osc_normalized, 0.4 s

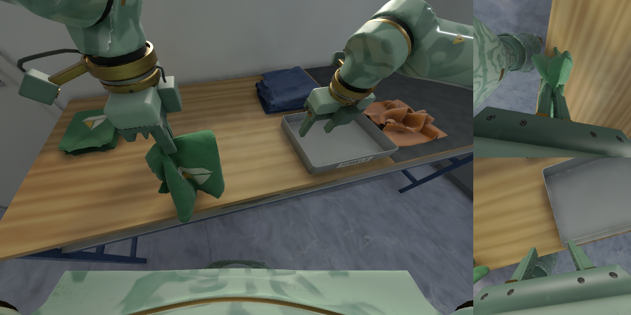R 454 -205 175, 17 1 -99, 18 -98 2, 60. L 345 122 248, 0 -1 -100, 98 20 -1, 6. Base. Head 0 55. Camera 159 0 472, 57 0 -82, 0 -100 0

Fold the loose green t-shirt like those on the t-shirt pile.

[0.000, 0.000, 0.000, 0.000, 0.000, 0.000, -0.09, 0.000, 0.000, 0.000, 0.000, 0.000, 0.000, 0.90, 0.000, 0.000, 0.000, 0.000, 0.000]
